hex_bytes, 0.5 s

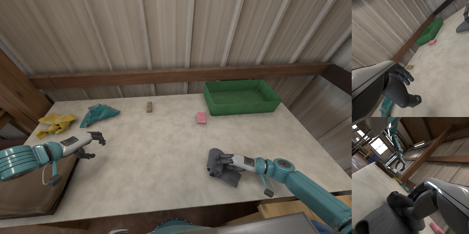R 198 591 248, -63 74 23, -70 -67 25, 16, tips 15 31 125, 21 62 125, 4 62 125. L -316 491 270, 12 97 23, -45 26 -86, 41, tips 15 -19 125, 21 -74 125, 4 -74 125. Base. Head -8 48. Camera 634, 0 74 67, 100 0 0

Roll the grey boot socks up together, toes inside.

7FF80C7EF800800800B8C80E7DA7FD80384480D7FA83E80F80080080080080080094A800800800800800800800800800800800800800800
